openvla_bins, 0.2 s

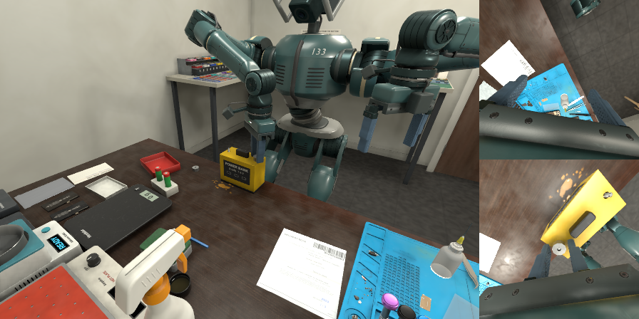R 52 -12 684, 0 87 48, -31 -46 83, 31. L 315 -36 493, -1 88 48, 97 -12 23, 110. Base. Camera 436, 0 -88 -48

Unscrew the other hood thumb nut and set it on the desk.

128 128 128 128 201 168 73 128 128 128 128 128 128 255 128 128 128
